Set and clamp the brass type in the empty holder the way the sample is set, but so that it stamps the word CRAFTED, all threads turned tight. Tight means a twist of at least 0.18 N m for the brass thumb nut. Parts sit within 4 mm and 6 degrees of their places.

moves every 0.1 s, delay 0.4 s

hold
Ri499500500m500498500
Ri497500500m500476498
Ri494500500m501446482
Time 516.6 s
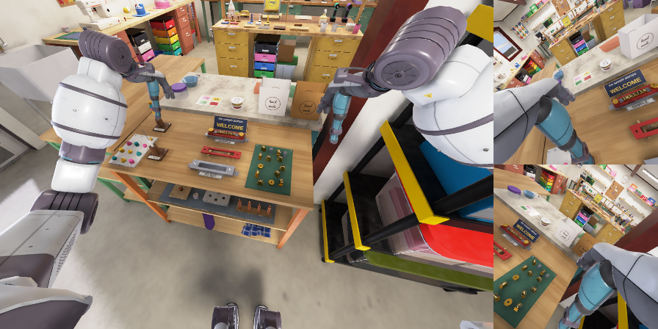C553 R565585353500600500507500600119t521486652i530630654m506630655e653579271 L418601404501600500493500400119t521513652i530370654m506370654e380614294

Ri493500499m502434454
Rm502453449
Rm502480464
hold
Rm500498492
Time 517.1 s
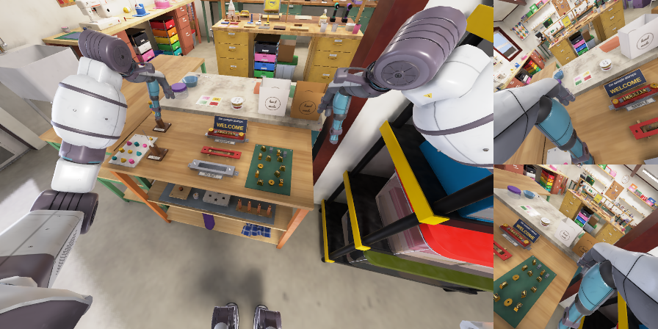C553 R565585353500600500507500600109t521486652i527630653m506602650e653579271 L418601404501600500493500400119t521513652i530370654m506370654e380614294

Ri499499500m500500494
R499496502t500503501i499496500
R498489506t500507501i500493500
R493489518500502500500t500510501i500494499
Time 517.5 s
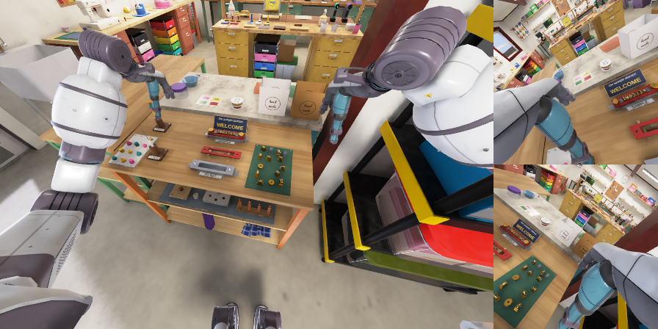C553 R565585353500600500507500600083t521486652i522626654m508555599e653579271 L418601404501600500493500400119t521513652i530370654m506370654e380614294

R486495534500504500500t500511501i500493499
R480501547500505500500t500510500i500493499
R477503555500505500500t500510500i500491500
R500501501500500500500t500511500i500490500 B500500500
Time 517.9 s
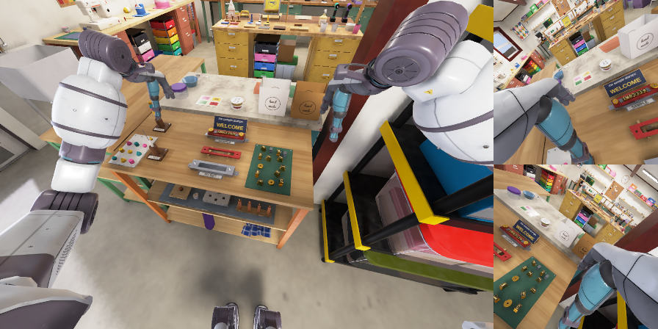C553 R565583354500600500507500600077t522489653i521619656m508555593e652579273 L418601404501600500493500400119t521513652i530370654m506370654e379614294

Rt500511500i500489500
Rt500511500i500489500
R500501501t500510500i501489500
Rt500509500i501490500
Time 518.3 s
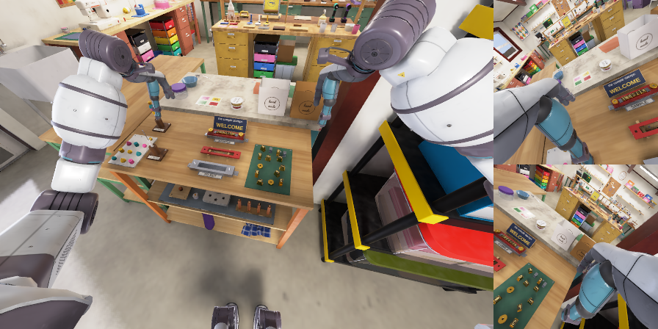C553 R561582364500600500511500599056t522505653i521607655m508555593e645579284 L418601404501600500493500400119t521513652i530370654m506370654e380614294

Rt500509500i501489500
Rt500510500i501489500
Rt500510500i500495500
Rt500510500i500495500
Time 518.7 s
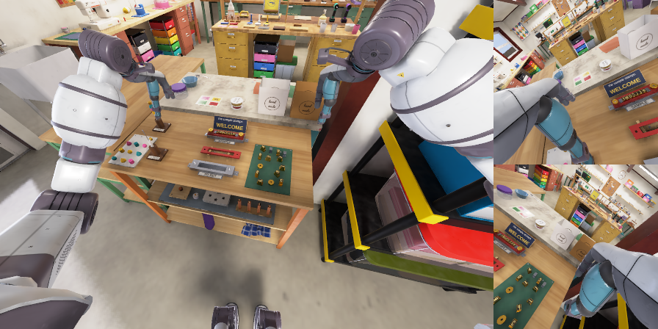C553 R561582365500600499512500599038t522517653i522595655m508555593e645579284 L418601404501600500493500400119t521513652i530370654m506370654e380615294

Rt500501499
Rt501510497i502486497m500500497
Rt500502500i500499500m500499500
Rt500502501m500500501
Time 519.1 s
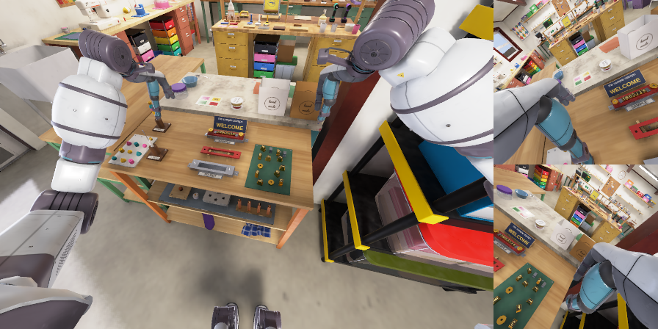C553 R561582365500600500512500599019t522530654i523583655m508555593e645579284 L418601404501600500493500400119t521513652i530370654m506370654e380615294

Rt499497501i499505501
Rt500507498i501493498m500500498 B500501500
Rt500502500i500501500m500499500 L500501501 B500505500
Rm500500501 B500511500
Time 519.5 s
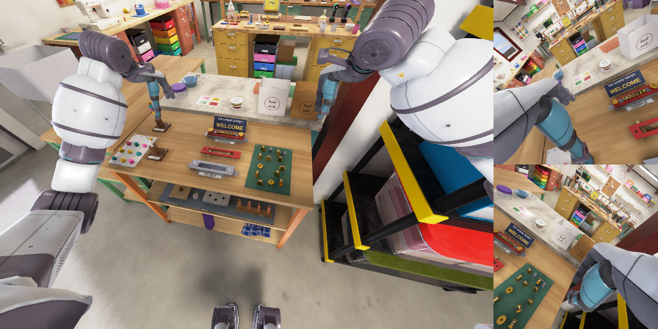C553 R561582365500600500512500599009t522536653i524576654m508554592e645579284 L418601404501600500493500400119t521513652i530370654m506370654e380615294

R498500501m500500501 B499517500
B499523500
B499527500
B498531500
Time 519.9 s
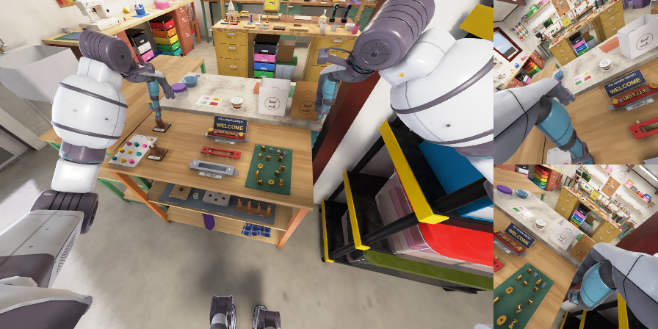C553 R561582365500600500512500599005t522539652i524575654m509554592e645579283 L418601404501600500493500400119t521513652i530370654m506370654e379615294

B498534500
B498535500
B499536500
B499536500
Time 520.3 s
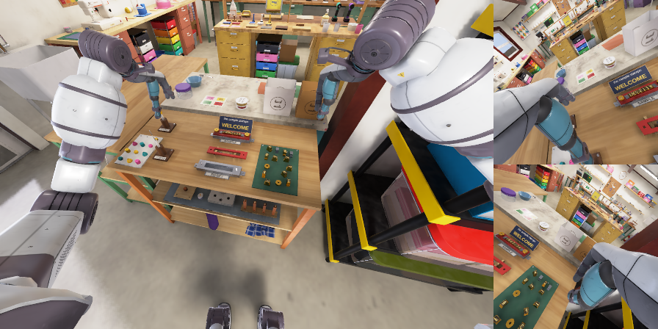C553 R561582364500600500512500599010t522537653i523579655m509554593e643579283 L418601404501600500493500400119t521513652i530370654m506370654e378615294

B499534499
B498531499
B498527500
B499523500
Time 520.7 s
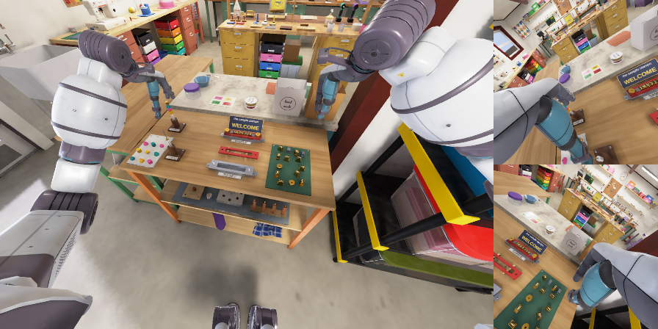C553 R561582364500600499512500599010t522537653i523579655m509554593e643579283 L418601404501600500493500400119t521513652i530370654m506370654e378615294

B500518500
B500513500
hold
hold
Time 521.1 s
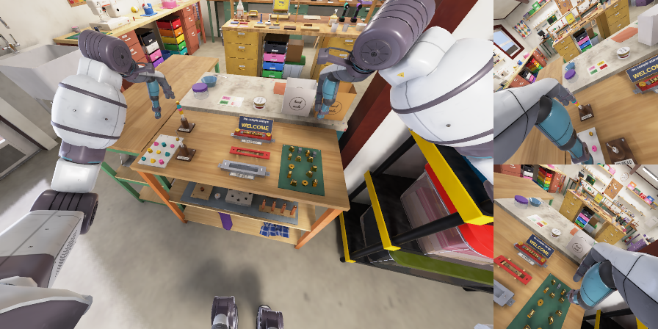C553 R561582364500600499512501599010t522537653i523579655m509554593e646579283 L418601404501600500493500400119t521513652i530370654m506370654e380615293

hold
hold
hold
hold
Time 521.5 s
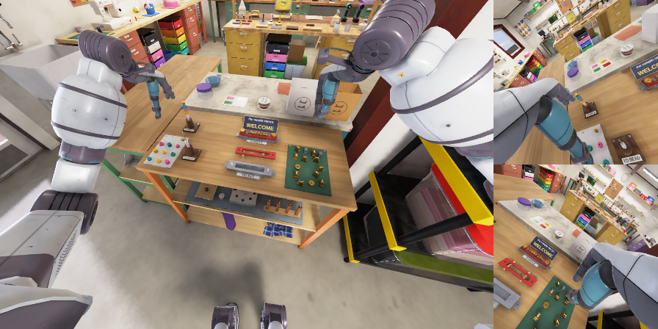C553 R561582364501600499512501599010t522537653i523579655m509554593e646579283 L418602404501600500493500400119t521513652i530370654m506370654e380615293

R501493502
R508488505
R520490514500501500500
R532496522500502500500
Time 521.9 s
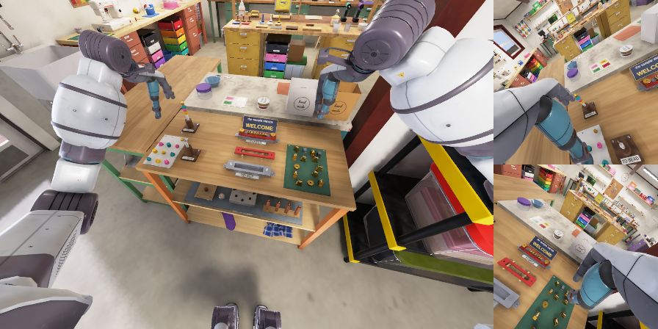C553 R561582364500600499512500599010t522537653i523579655m509554593e645579283 L418601404501600500493500400119t521513652i530370654m506370654e379615294

R541500529500503500500
R545503532501503500500
R542515530501503500500
R537530526
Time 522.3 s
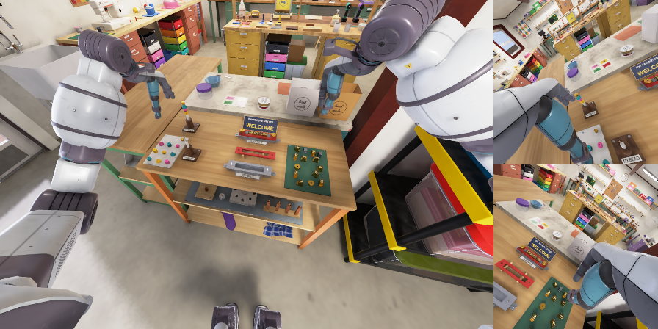C553 R565579367501600499512501599010t522537653i523579655m509554593e646577283 L418601404501600500493500400119t521513652i530370654m506370654e380615294

R527544519501501500500
R518553512501501500500e504520483
R511559507
R507560505
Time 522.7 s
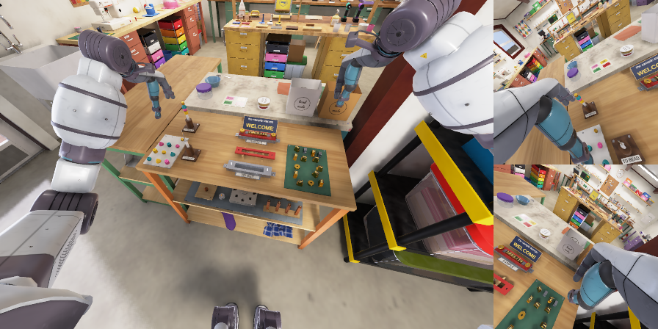C553 R583581380500600499517501599010t522537653i523579655m509554593e650576278 L418601404501600500493500400119t521513652i530370654m506370654e380615293

R504559503501501500500
R503560502
R502561501
R501559501
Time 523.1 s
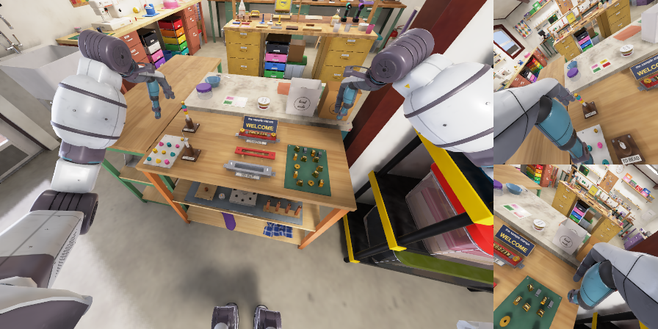C553 R592605386500600499518501598010t522537653i523579655m509554593e652584269 L418601404501600500493500400119t521513652i530370654m506370654e379614293

R500552500
R500542500
R500530499
R500520499
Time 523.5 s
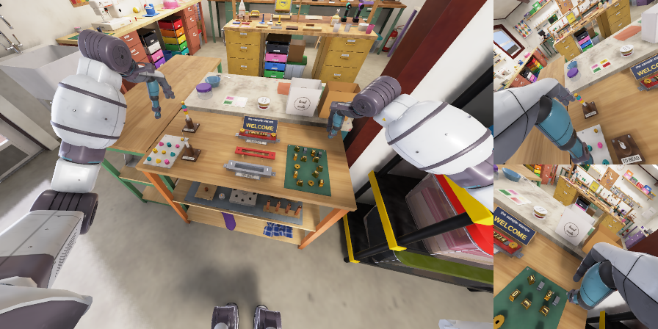C553 R594627387500600499519501598010t522537653i523579655m509554593e652590266 L418601404501600500493500400119t521513652i530370654m506370654e379614293

R500510500
R500504500
hold
hold
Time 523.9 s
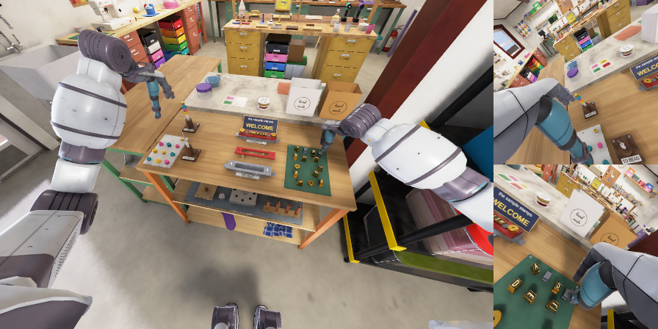C553 R594646387500600500518500598010t522537653i523579655m509554593e650596263 L418601404501600500493500400119t521513652i530370654m506370654e379614293

hold
hold
R501500500
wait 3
R501505499
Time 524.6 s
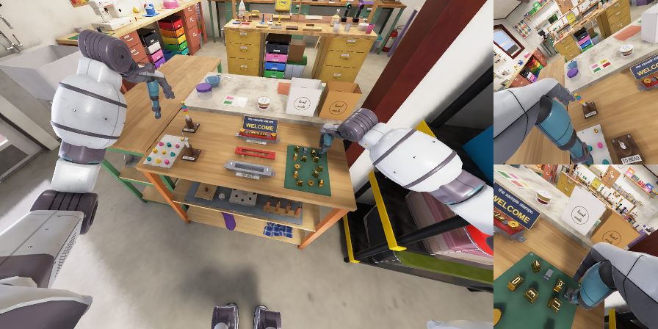C553 R594648387500600500519500598010t522537653i523579655m509554593e650597262 L418601404501600500493500400119t521513652i530370654m506370654e379614293

R502511499e498506497
R502516499
R501516500
R500513500
R500509500
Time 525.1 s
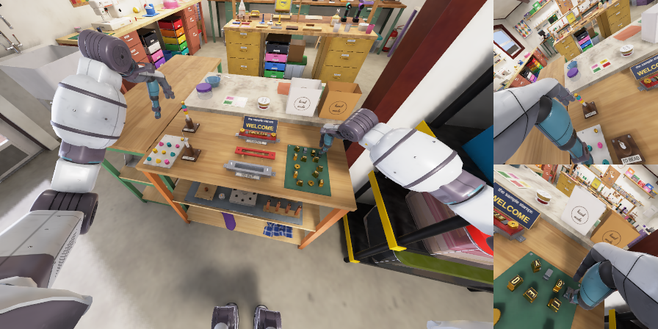C553 R594649387500600500519500598010t522537653i523579655m509554593e650597262 L418601404501600500493500400119t521513652i530370654m506370654e380614293

R500505500
hold
hold
R500501500t500503500i500499500
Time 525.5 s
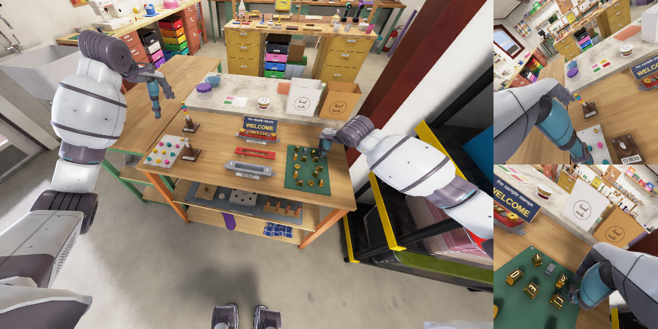C553 R595655387500600500518500598010t522537653i523579655m509554593e649600261 L418601404501600500493500400119t521513652i530370654m506370654e379615293

R500502500t499506500i500496500
hold
R500501500t500501500i500499500
Rt501505499i501496499m500500499
R500499500t501506498i501495498m500500497
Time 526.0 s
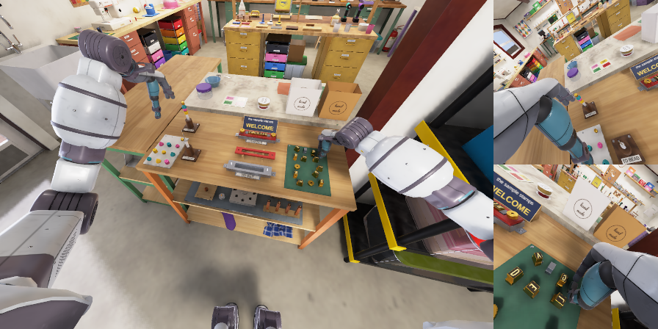C553 R595657387500600500519500598008t522538653i523579655m509554593e649601261 L418601404501600500493500400119t521513652i530370654m506370654e379615294

R500489500t501507498i501494498m500500496
R498478499m500500496
R486471496t501507499i501493499m500500496
R471473491499500500500t501508498m500500496
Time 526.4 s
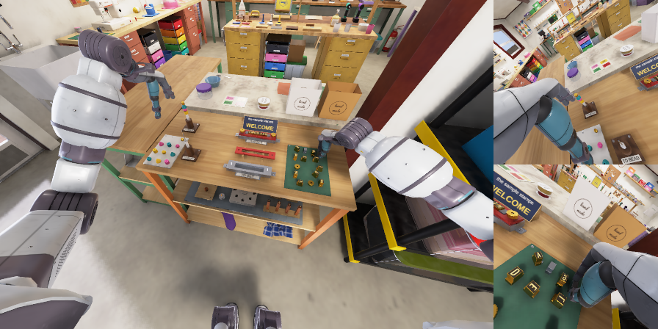C553 R595657387500600500519500598005t521540654i523578655m509554593e649601261 L418601404501600500493500400119t521513652i530370654m506370654e380615294

R454483486498501500500i501492498
R441492483498501500500t501510497i501490497m500500497
R435498481498501500500t501511497i501489497m500501497
R435500481498501500500e471522523
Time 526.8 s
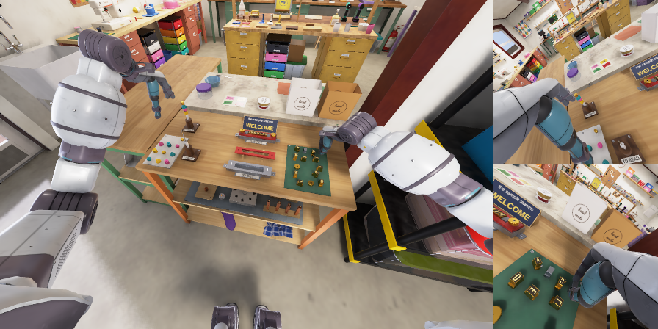C553 R591648386500600500519500598004t521541653i524577655m509554587e649598263 L418601404501600500493500400119t521513652i530370654m506370654e379614294

R436500480497500500500t502513496i502488496m500501497e467523524
R436501480497500500500t502514496i502487496
R436500481498501500500
R436501481498501500500i502486496m500500498
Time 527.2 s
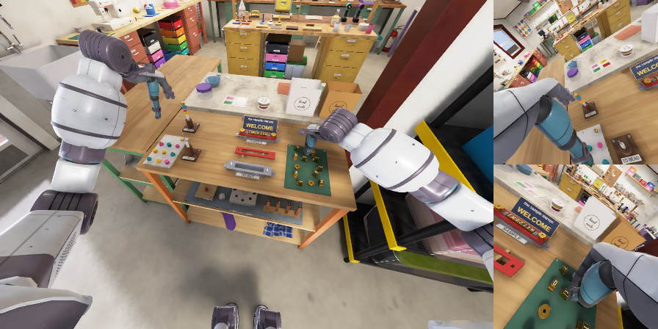C553 R570645379499600498520502598003t521542653i524576655m509555584e643603269 L418601404501600500493500400119t521513652i530370654m506370654e380614293

R444501483498500501500e469505527
R455504486498500501500e480491527
R471508491e490487521
R483510495499500500500e493494511
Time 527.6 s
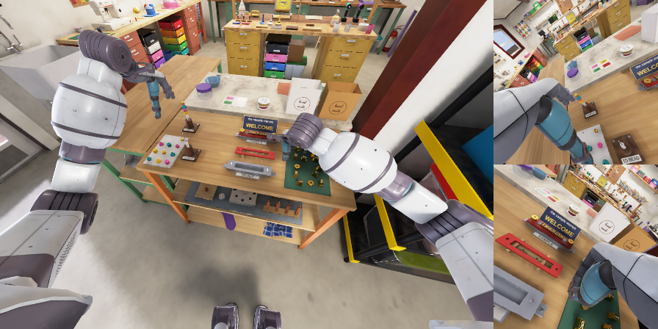C553 R542645371499600495521505598003t521542653i524576655m509556581e628612280 L418601404501600500493500400119t521513652i530370654m506370654e379614294

R493508497
hold
hold
hold
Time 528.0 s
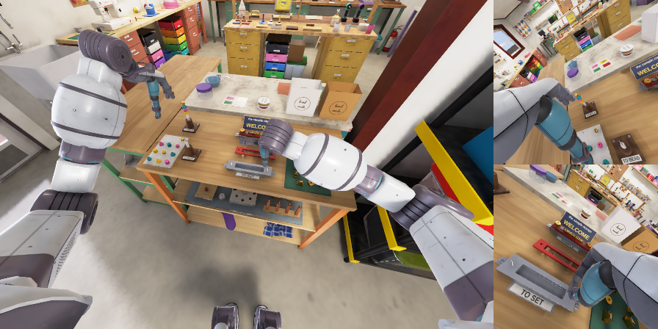C553 R523647365499600493522507597004t521542653i524576655m509556579e619611290 L418601404501600500493500400119t521513652i530370654m506370654e380614294

hold
R500502500499501500500
R500504499499503500500e499498503
R499505498499503500500e499496504
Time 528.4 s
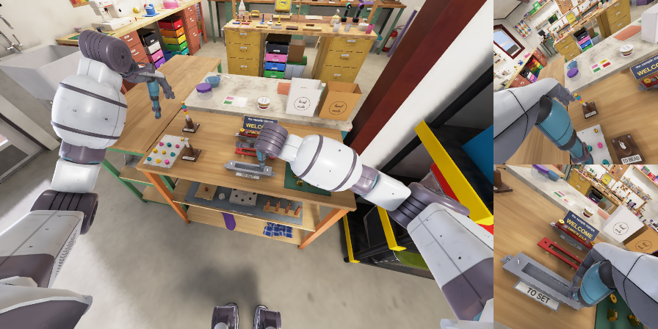C553 R521649365499600493521508597004t521542653i524576655m509556579e618611291 L418601404501600500493500400119t521513652i530370654m506370654e379615294

R500505498499503500500t503515496i502487496m500500499e500496503
R500505499e501495503
R500506500e502495503
R500506500e501497501
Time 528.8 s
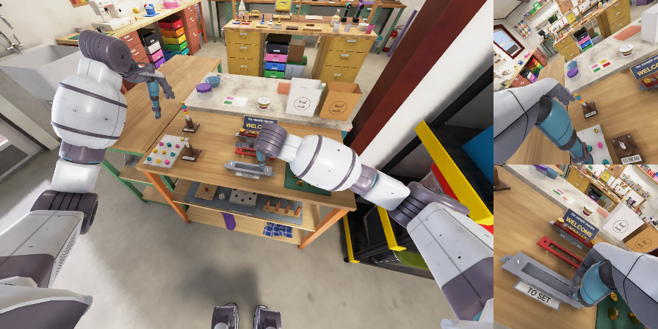C553 R521650364498600492524509597004t521542653i524576655m509556579e618611292 L418601404501600500493500400119t521513652i530370654m506370654e379614293

R500504500
R500503500
R500503500
R500502500
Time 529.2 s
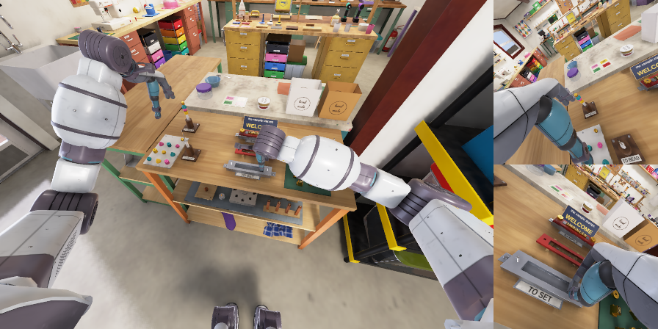C553 R520653364498600491526509596003t521542653i524576655m509556578e618609293 L418601404501600500493500400119t521513652i530370654m506370654e379615293

R500501501
R500502501501500500500
R500503500502500499500
R500503499504500499500
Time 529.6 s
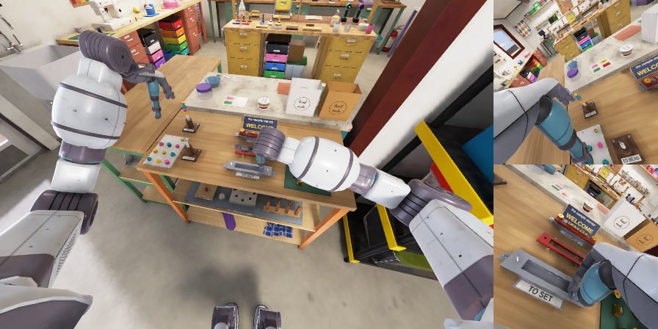C553 R521654364498600491526509596003t521542653i524576655m509556578e618609293 L418601404501600500493500400119t521513652i530370654m506370654e380615294

R500502498506500499500
R501502498506500499500
R501503498505500499500
hold
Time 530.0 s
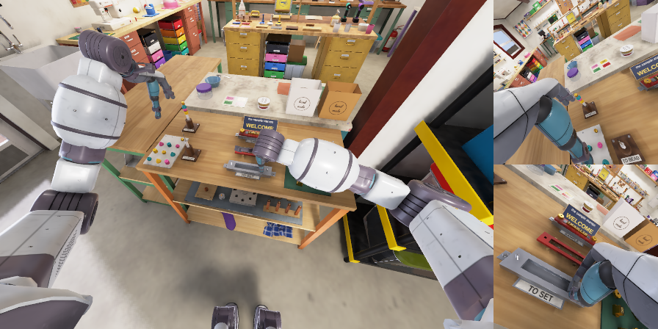C553 R521655364499600493526507596003t521542653i524575655m509556578e618609293 L418601404501600500493500400119t521513652i530370654m506370654e380615294

hold
hold
Rt502508498i501493498
R501502500t500501500i500499500
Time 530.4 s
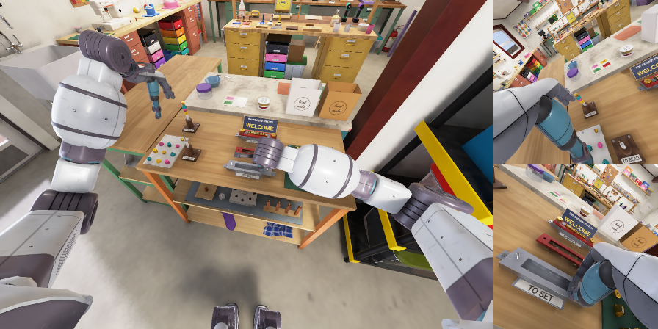C553 R521656363500600500526500597003t521542653i524576655m509556578e619610291 L418601404501600500493500400119t521513652i530370654m506370654e380615294

Rt500499500i500501500
R500501500
Rt500499500i500501500
R500500501t500499500i500501500
R500497500t500497500i499504500e501495503
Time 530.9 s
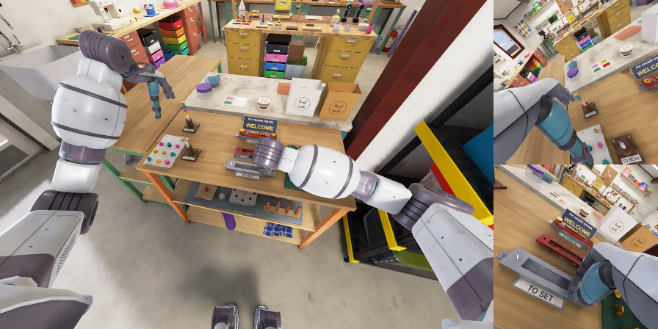C553 R521656363500600501526499597005t521541654i524576655m509556578e620610291 L418601404501600500493500400119t521513652i530370654m506370654e380615294

R501493500t500497500e503489507
R503486500501503500500t500497500m500500502e503482511
R506481498500509500500i500499500m500499506e502477515
R513481496500520500500m500500506e499472519
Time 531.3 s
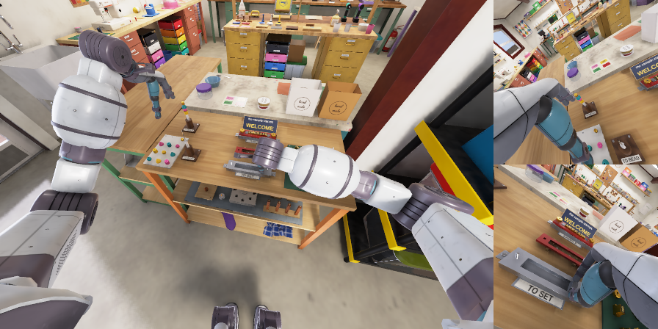C553 R521656363500600500526500597007t521539654i524578655m509556578e619610291 L418601404501600500493500400119t521513652i530370654m506370654e379615293

R520487494499531500500t501500500i500499500m500499509e496469522
R527492492499540499500m500499507e494465526
R531495492499545499500m500500506e492461527
R530498492499544499500e493459525
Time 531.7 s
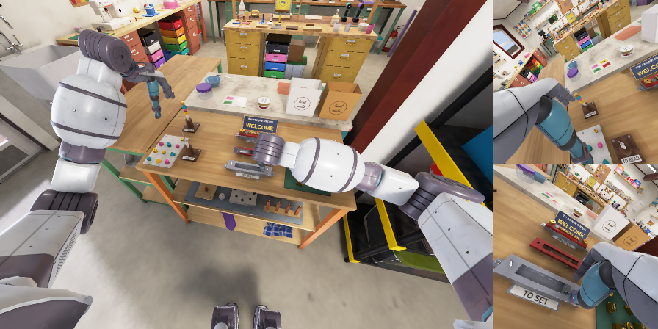C553 R524648362500600501540499592011t521536654i523580655m509555583e621600297 L418601404501600500493500400119t521513652i530370654m506370654e379614294

R528498493499541499500m500500503e494451524
R529499493498541499500e494450521
R532499492498544499500e497457514
R533500491498547499500e500463509
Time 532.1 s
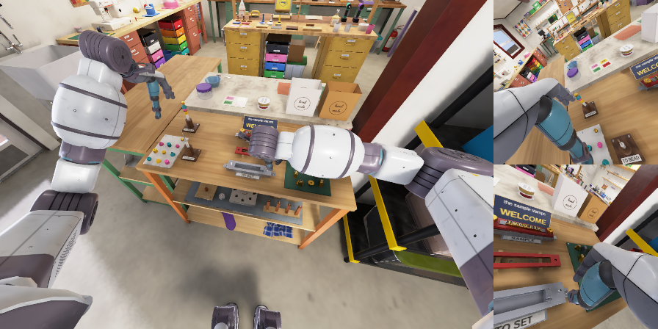C553 R534646359500600501581499558011t522536654i523580655m509554591e620589304 L418601404501600500493500400119t521513652i530370654m506370654e380615293

R534500491498548499500e502460506
R534499491498549499500e505453504
R533498491498549500500e506449501
R533500491499549500500e513463493
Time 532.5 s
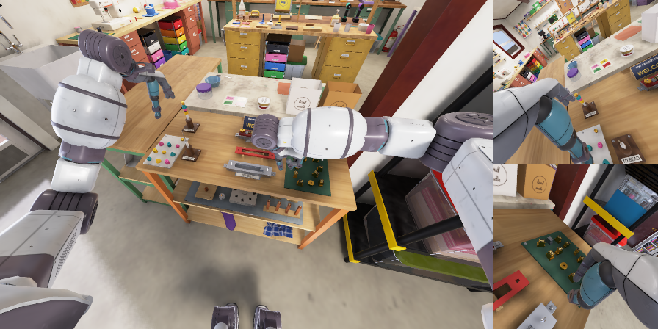C553 R549646355500600501600500491010t522536654i523580655m509554593e619566312 L418601404501600500493500400119t521513652i530370654m506370654e380615294

R534498492499549500500e524485483
R535500490499549500500e532502475
R535502490499548501500e537508469
R532502492499545501500e535506468
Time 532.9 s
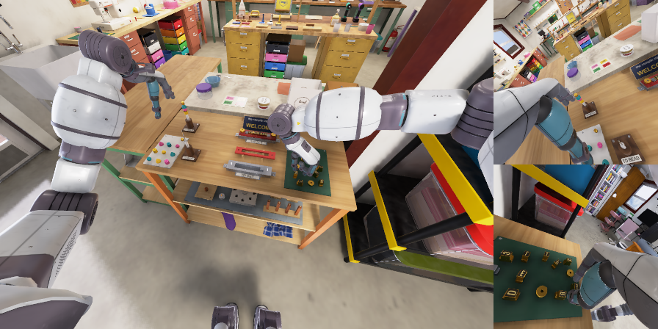C553 R561646351500600501576500434010t522536654i523580655m509554593e622552313 L418601404501600500493500400119t521513652i530370654m506370654e380615293

R526504492499538501500
R520505494500529500500
R514506496500520500500
R508506498500512500500
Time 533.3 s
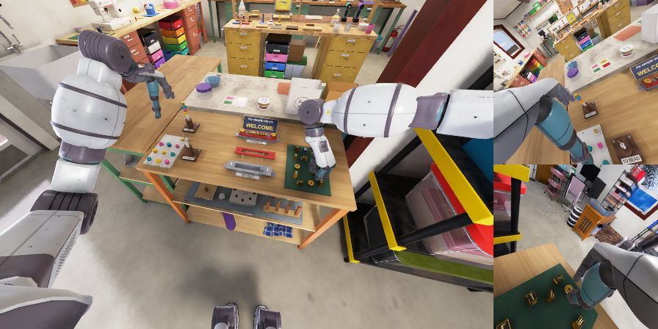C553 R575646347500600500515500401010t522536654i523580655m509554593e634549303 L418601404501600500493500400119t521513652i530370654m506370654e379615293

R503503500500505500500
hold
hold
hold
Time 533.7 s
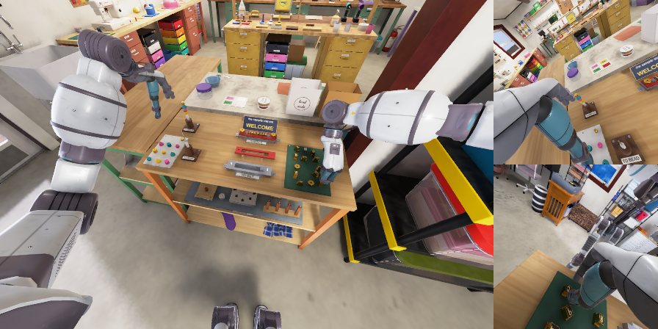C553 R583648345500600500476500403010t522536654i523580655m509554593e644551292 L418601404501600500493500400119t521513652i530370654m506370654e379614294

hold
R500506499500499501500
R500511498500497501500
R500513498500497500500
R499512499
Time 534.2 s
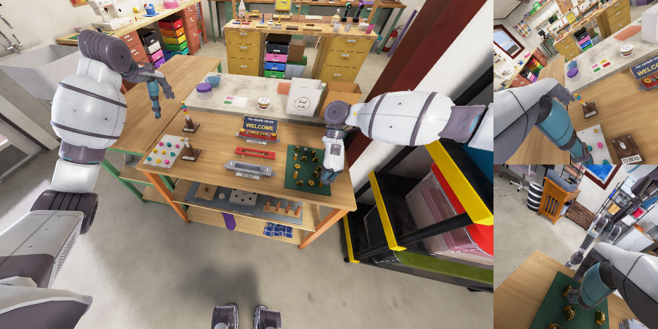C553 R583648345501600500474500403010t522536654i523580655m509554593e645551291 L418601404501600500493500400119t521513652i530370654m506370654e380614293

R500511500
R500509500
R500505500
hold
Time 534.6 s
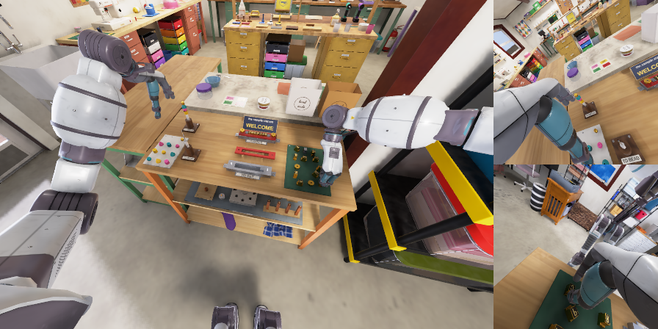C553 R583653344500600500477500403010t522536654i523580655m509554593e644554292 L418601404501600500493500400119t521513652i530370654m506370654e379614293

hold
Rt500503500i500498500
R500501500t500507500i501495500
Ri501495500
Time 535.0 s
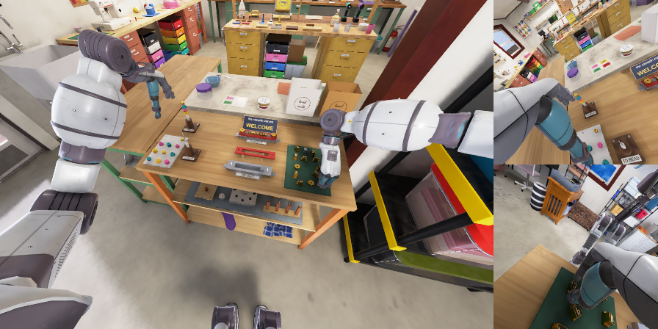C553 R583656344500600500477500403010t522536654i523580655m509554593e643555292 L418601404501600500493500400119t521513652i530370654m506370654e379614293

R500502499t500506499i501495500
R500501499i500496499
R500498500t501509497i501491497m500500497
R500489500t501514495i502487495m500499496
R499479501500498500500t501515495i502486495
R492474503500488500500m500500496e493485509
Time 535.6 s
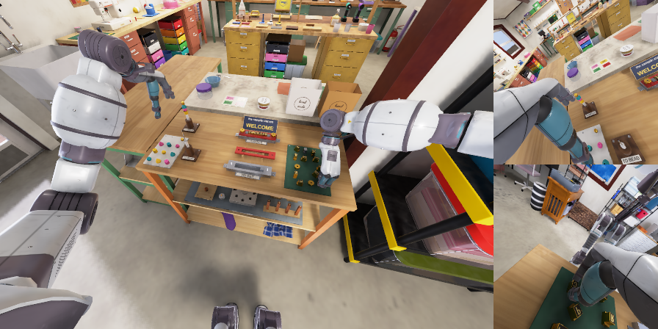C553 R583656344500600500477500403004t522540654i524576655m509554593e643555292 L418601404501600500493500400119t521513652i530370654m506370654e379614293

R482474505500476500500i502486496m500500496e483484519
R471482508501463500500t502514496m500500496e472487529
R465491511501454500500m500500496e465491534
R463498511501451500500e462493535
